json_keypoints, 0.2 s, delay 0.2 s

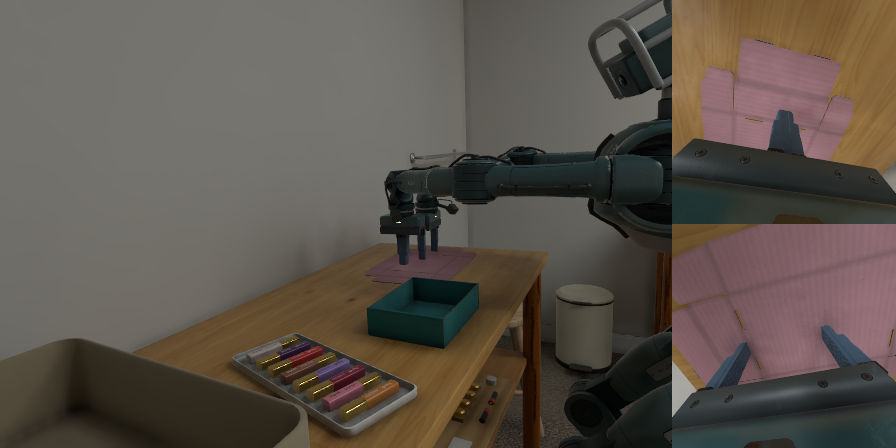R 588 -139 805, 0 0 -100, 1 100 0, 100. L 594 43 822, 0 0 -100, 100 -1 0, 0. Base. Camera 151 1135 1113, 50 -85 -15, -86 -50 -7
{"right": {"points": [587.2, -138.6, 925.2, 587.0, -198.9, 805.3, 588.0, -78.9, 805.0]}, "left": {"points": [594.4, 43.6, 942.1, 604.4, 43.3, 822.1, 584.4, 43.6, 822.1]}, "base": [0.0, 0.0, 0.000]}

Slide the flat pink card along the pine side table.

{"right": {"points": [586.1, -137.5, 907.0, 585.6, -196.4, 786.5, 586.6, -76.4, 787.6]}, "left": {"points": [594.4, 43.7, 942.4, 604.5, 43.3, 822.4, 584.1, 43.6, 822.4]}, "base": [0.0, 0.1, 0.000]}
